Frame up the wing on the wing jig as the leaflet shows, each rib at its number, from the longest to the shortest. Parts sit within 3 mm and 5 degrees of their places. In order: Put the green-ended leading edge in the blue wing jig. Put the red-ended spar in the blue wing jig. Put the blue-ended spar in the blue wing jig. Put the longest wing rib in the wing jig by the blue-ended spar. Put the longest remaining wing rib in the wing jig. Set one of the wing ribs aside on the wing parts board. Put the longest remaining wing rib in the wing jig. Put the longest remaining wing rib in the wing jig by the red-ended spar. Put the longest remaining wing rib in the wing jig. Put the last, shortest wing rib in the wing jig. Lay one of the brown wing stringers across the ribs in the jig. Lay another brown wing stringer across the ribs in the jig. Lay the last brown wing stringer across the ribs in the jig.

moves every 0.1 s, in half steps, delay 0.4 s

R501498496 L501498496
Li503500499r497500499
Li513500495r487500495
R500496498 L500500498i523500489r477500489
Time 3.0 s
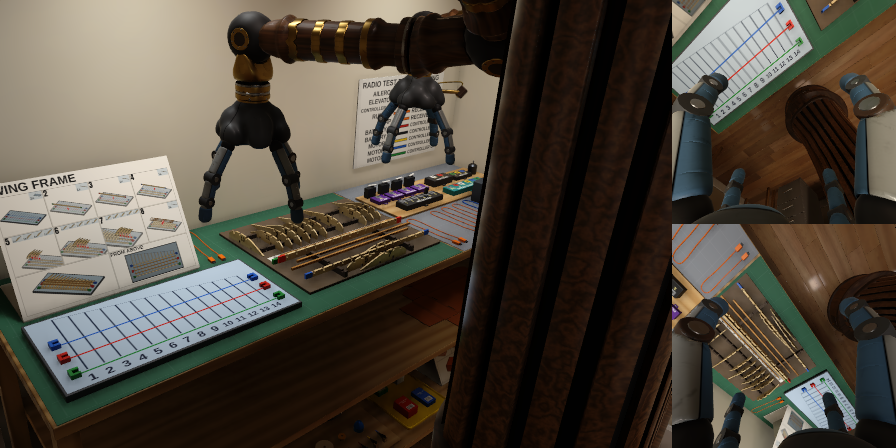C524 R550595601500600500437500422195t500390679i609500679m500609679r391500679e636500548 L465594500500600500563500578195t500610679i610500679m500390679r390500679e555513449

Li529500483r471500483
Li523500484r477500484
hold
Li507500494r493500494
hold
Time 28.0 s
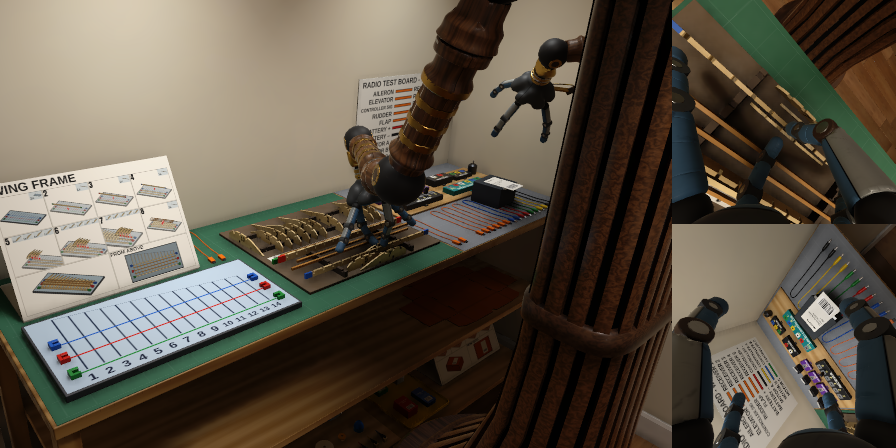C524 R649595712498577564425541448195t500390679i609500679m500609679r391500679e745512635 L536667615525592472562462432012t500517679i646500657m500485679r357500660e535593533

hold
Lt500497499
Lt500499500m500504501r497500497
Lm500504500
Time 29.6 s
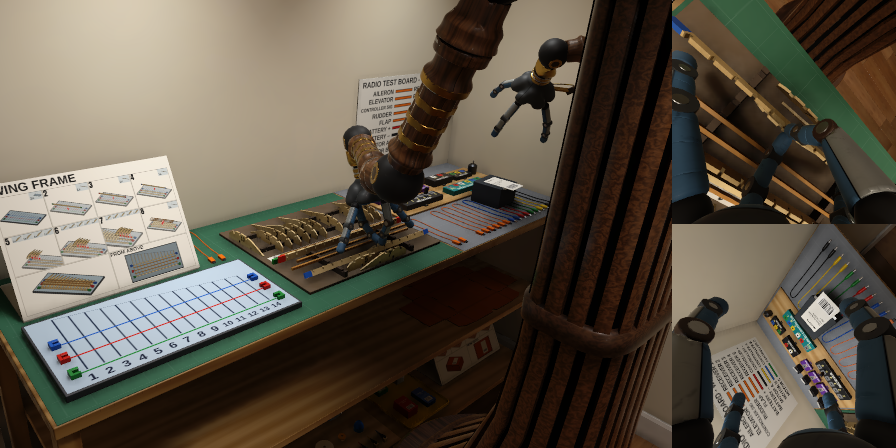C524 R649595712498577564425541448195t500390679i609500679m500609679r391500679e745512635 L536667616526592472562462432000t500514678i637500664m500502671r364500666e534593533

L493468506502502502500i492500505
L490448510504506499500i491500505m500528474r502500501
L488440519508516498500i491500504r503500501
L481448537514532497500t500501503i523500484m500491508r481500485
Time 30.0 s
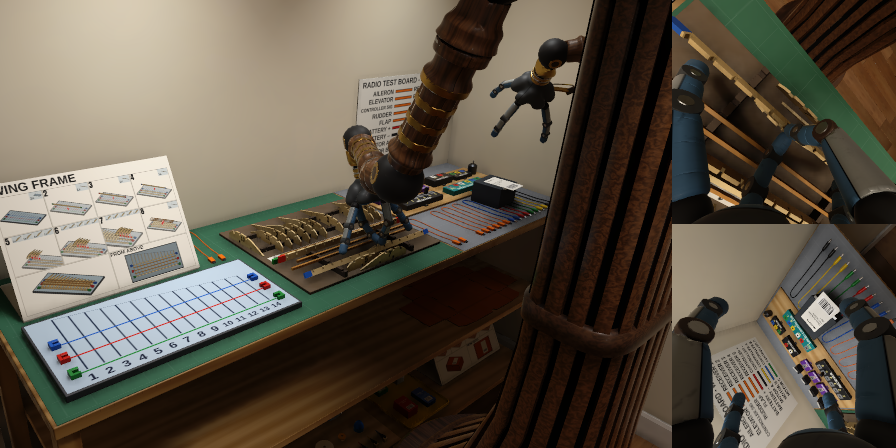C524 R649595712498577564425541448195t500390679i609500679m500609679r391500679e745512635 L535666616526592472562462432000t500512676i628500671m500502671r370500670e534593533

L476462548518544496500t500499502m500492508
L474478551520548496500t500497501
L478490548520550498500t500493499
L479496544520550498500t500494499
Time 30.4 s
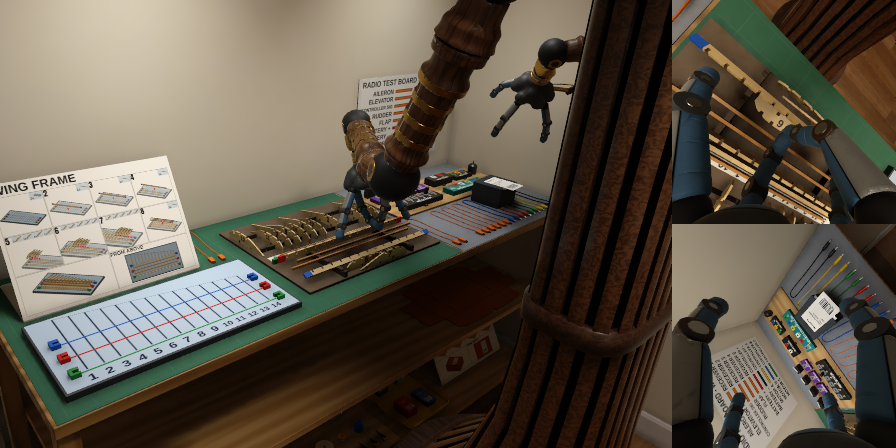C524 R649595712498577564425541448195t500390679i609500679m500609679r391500679e745512635 L532655622523594474552466421000t500513678i623500673m500501672r372500671e531591536

L488496527514532499500t500495497m500506496r499500500
Lt500493495i492500506m500511493r505500505
Lt500497498m500506497r508500506
L500498498500500500500t500499499i496500503m500501499r504500503
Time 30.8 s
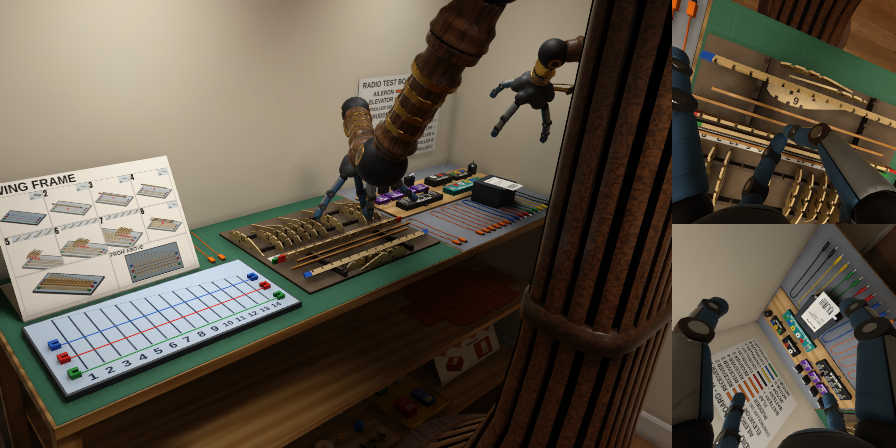C524 R649595712498577564425541448195t500390679i609500679m500609679r391500679e745512635 L527652633517597481517478404000t500510680i645500658m500493679r355500658e525586543

L500498498t500511500i503500496m500492502r495500494
Lt500511500i503500496r497500496
Lt500511499i501500498m500492501r499500498
Lt500512499m500495500r503500502
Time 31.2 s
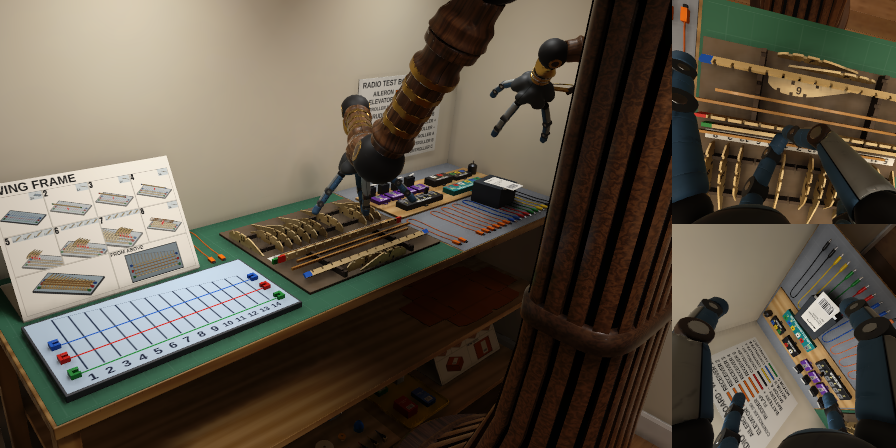C524 R649595712498577564425541448195t500390679i609500679m500609679r391500679e745512635 L526652635516597482512480403000t500510679i639500663m500494679r361500663e525585543

Lt500514500m500498499
Lt500518502
Lt500521503
Lt500522502
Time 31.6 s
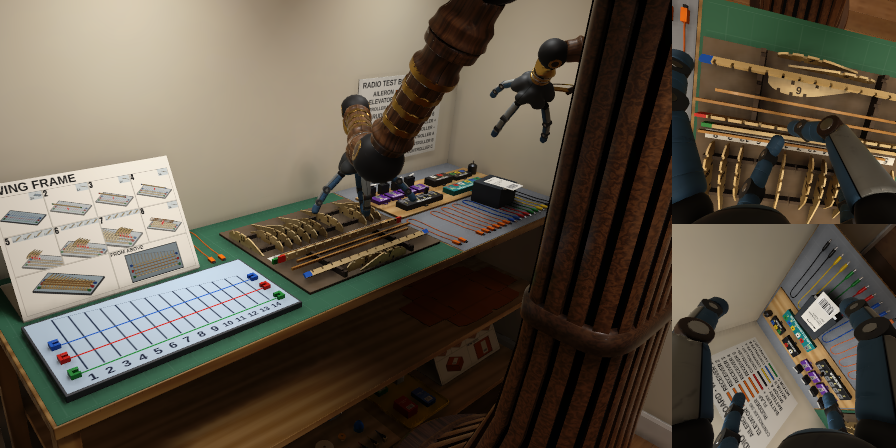C524 R649595712498577564425541448195t500390679i609500679m500609679r391500679e745512635 L526652635516597482512480403017t500523678i641500660m500486679r358500659e525585543

Lt500522501
Lt500522500
Lt500522498
Lt500518498
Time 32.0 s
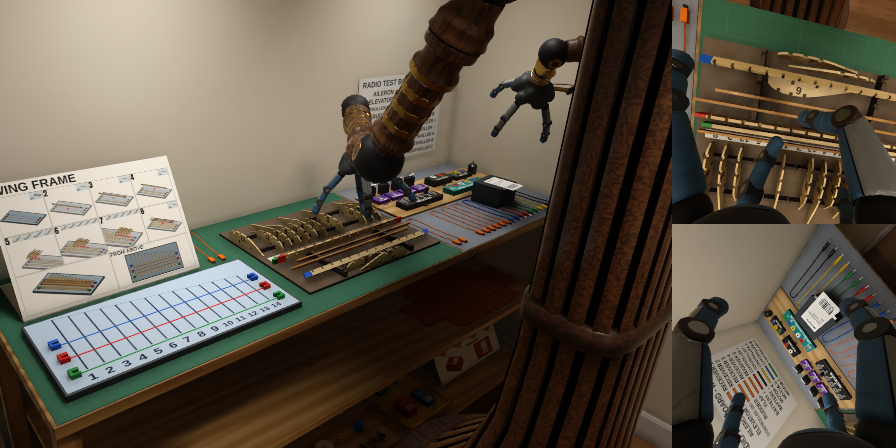C524 R649595712498577564425541448195t500390679i609500679m500609679r391500679e745512635 L526652635516597482512480403043t500548681i641500660m500486679r359500660e525585543

hold
L498498490
L497498478500498500500
L494500462500486502500
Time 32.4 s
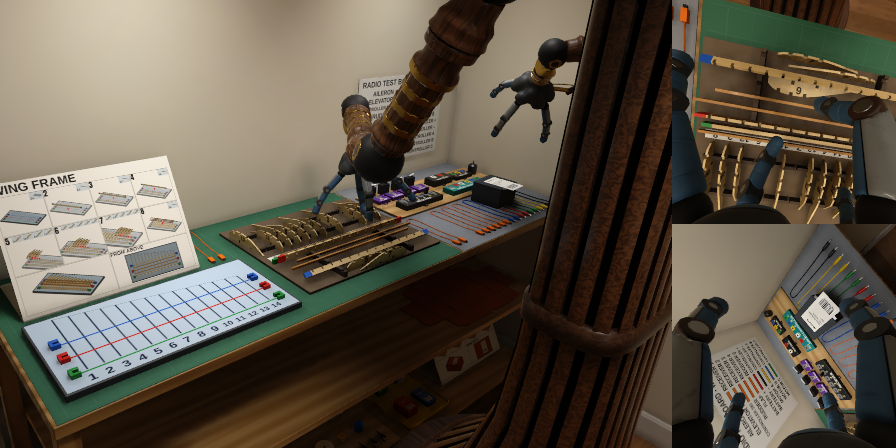C524 R649595712498577564425541448195t500390679i609500679m500609679r391500679e745512635 L526652635516597482512480403070t500575680i641500660m500486679r359500660e525585543

L490500447499470504500
L487500439495460507500
L487500441495454507500
L490500445495450507500
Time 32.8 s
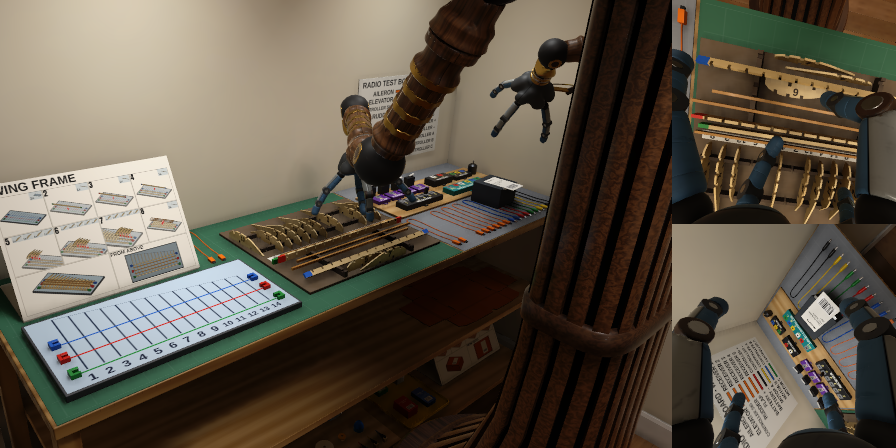C524 R649595712498577564425541448195t500390679i609500679m500609679r391500679e745512635 L526652631516597483517480403074t500580679i641500660m500486679r359500660e526588539

L490500447495450507500
L488504445493452506500
L489508443493452506500
L489516439495456505500
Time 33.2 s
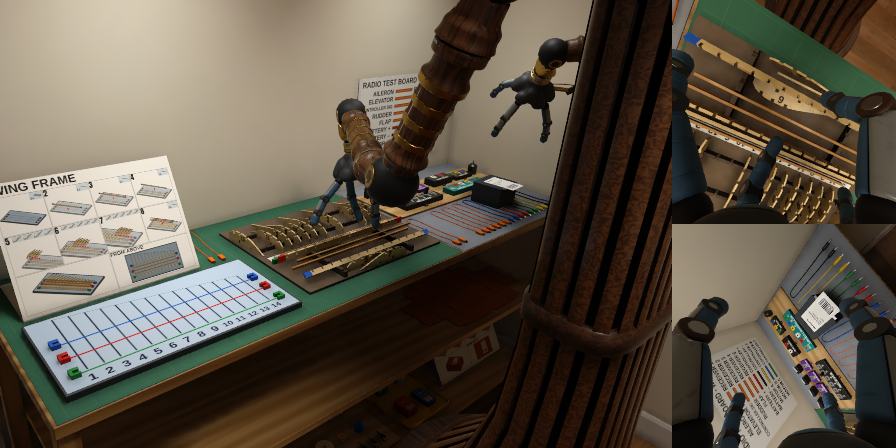C524 R649595712498577564425541448195t500390679i609500679m500609679r391500679e745512635 L523652618517598486550479416074t500580679i641500660m500486679r359500660e534595527

L486526436497466505500
L488530443497480503500
L493528459498492500500
L494522475
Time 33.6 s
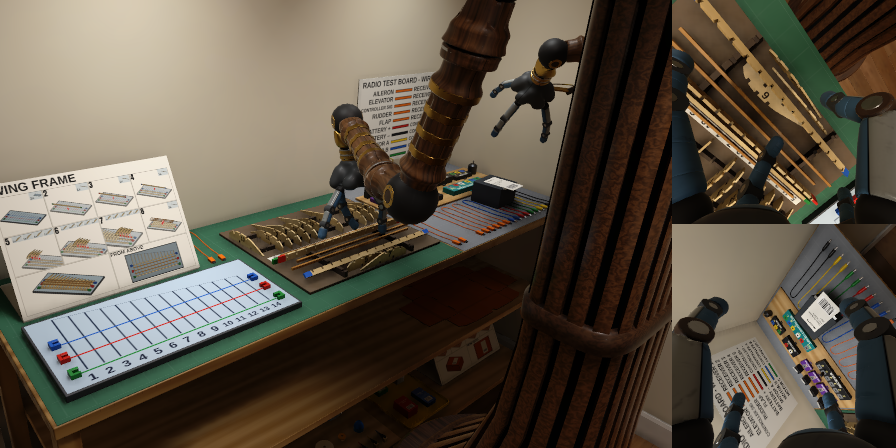C524 R649595712498577564425541448195t500390679i609500679m500609679r391500679e745512635 L521654606517598489577479440074t500580679i641500660m500486679r359500660e543599517

L497512484
L498504492
hold
hold
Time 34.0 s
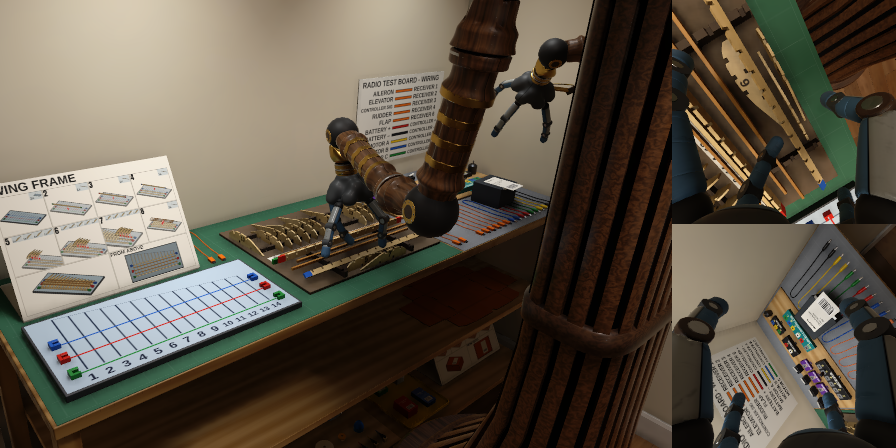C524 R649595712498577564425541448195t500390679i609500679m500609679r391500679e745512635 L519660597518598489583479448074t500580679i641500660m500486679r359500660e550601511

L499502496
L499516496
L500532498
L500536498
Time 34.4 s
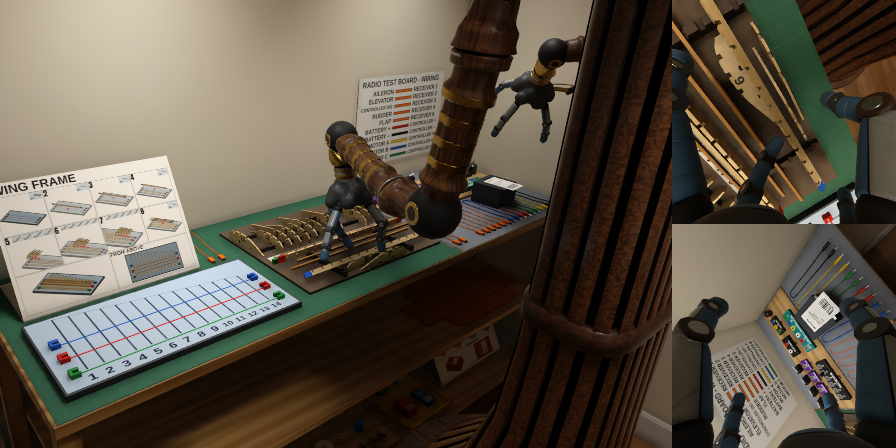C524 R649595712498577564425541448195t500390679i609500679m500609679r391500679e745512635 L518661596518598489583479448074t500580679i641500660m500486679r359500660e551601510

L500532498
L500524498
L501514496
L503506493
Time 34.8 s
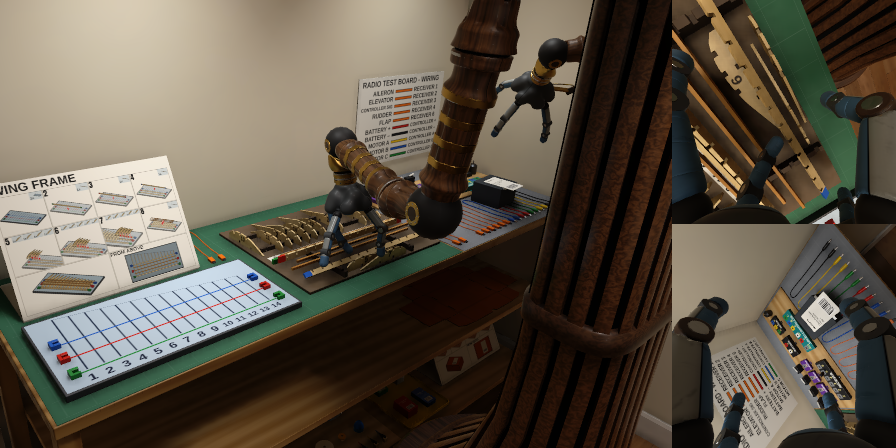C524 R649595712498577564425541448195t500390679i609500679m500609679r391500679e745512635 L518666596518598489583479448074t500580679i641500660m500486679r359500660e551601510

L505502493
L505500493
L505498493
L501494496
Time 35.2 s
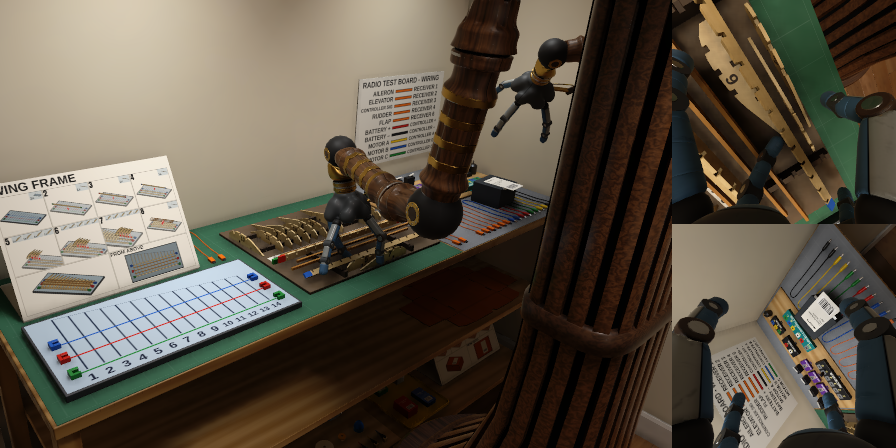C524 R649595712498577564425541448195t500390679i609500679m500609679r391500679e745512635 L519670596518598489583479448074t500580679i641500660m500486679r359500660e551601510

L500490498
L501486496
L503484493
L505492493
